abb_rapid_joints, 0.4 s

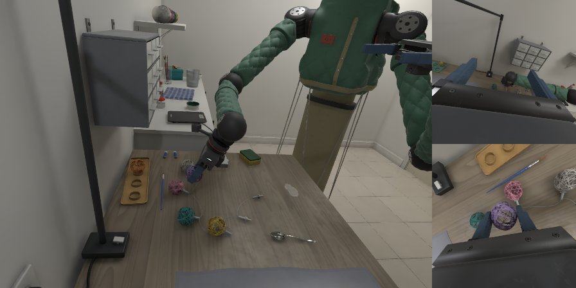R joints 54 12 -57 63 18 -93 -83, 988 -112 115, 29 -40 -87, -85 -53 -4, 51. L joints 26 27 2 118 -108 60 -18, 803 266 539, 70 -71 -7, -71 -70 5, 110. Torso joints 813. Camera 1479 322 557, -72 -53 -44, -62 78 10
T_ROB_R: MoveAbsJ [53.7,12.1,-56.8,62.9,18.3,-93.1,-83.2], vmax, fine, tool0;
T_ROB_R: g_MoveTo 51.3;
T_ROB_L: MoveAbsJ [25.8,26.5,2.3,117.8,-108.1,60.1,-18.5], vmax, fine, tool0;
T_ROB_L: g_MoveTo 110.0;
Set_torso [812.6];

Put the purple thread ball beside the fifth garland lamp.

T_ROB_R: MoveAbsJ [53.7,6.3,-54.8,59.1,26.2,-96.3,-89.9], vmax, fine, tool0;
T_ROB_R: g_MoveTo 51.0;
T_ROB_L: MoveAbsJ [25.9,26.5,2.2,117.8,-108.2,60.2,-18.4], vmax, fine, tool0;
